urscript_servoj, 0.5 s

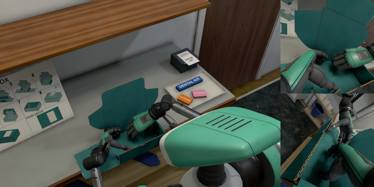R joints 46 28 -39 97 65 -72 -54, 527 -48 19, 27 1 -96, 2 100 2, 61, tips 15 9 125, 21 84 125, 4 86 125, -12 86 121, -28 88 109. L joints 14 12 -7 112 51 -62 30, 514 48 58, -1 -83 -56, -100 1 -1, 91, tips 16 7 124, 21 -100 125, 4 -98 125, -13 -99 122, -28 -98 106. Torso joints 211. Base. Camera -205 362 1110, 62 -35 -70, -50 -87 -1
servoj([0.7994, 0.4959, -0.6838, 1.6993, 1.1316, -1.2615, -0.9428]) # right
rq_move(92) # right
set_thumb([0.015, 0.009, 0.125]) # right
set_index([0.021, 0.084, 0.125]) # right
set_middle([0.004, 0.086, 0.125]) # right
set_ring([-0.012, 0.086, 0.121]) # right
set_little([-0.028, 0.088, 0.109]) # right
servoj([0.2445, 0.2174, -0.1307, 1.9550, 0.8879, -1.0734, 0.5300]) # left
rq_move(14) # left
set_thumb([0.016, 0.007, 0.124]) # left
set_index([0.021, -0.100, 0.125]) # left
set_middle([0.004, -0.098, 0.125]) # left
set_ring([-0.013, -0.099, 0.122]) # left
set_little([-0.028, -0.098, 0.106]) # left
set_torso([0.211])
set_base([0.000, 0.000, 0.0000])

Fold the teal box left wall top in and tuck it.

servoj([0.7939, 0.4870, -0.7024, 1.6626, 1.1196, -1.2551, -0.9639]) # right
rq_move(83) # right
set_thumb([0.016, 0.009, 0.125]) # right
set_index([0.025, 0.091, 0.126]) # right
servoj([0.2342, 0.3172, -0.0371, 1.9313, 1.0431, -1.0880, 0.4627]) # left
rq_move(116) # left
set_thumb([0.016, -0.025, 0.125]) # left
set_index([0.020, -0.083, 0.127]) # left
set_middle([0.004, -0.089, 0.126]) # left
set_ring([-0.013, -0.096, 0.122]) # left
set_little([-0.028, -0.097, 0.106]) # left
set_base([0.000, 0.000, 0.0003])
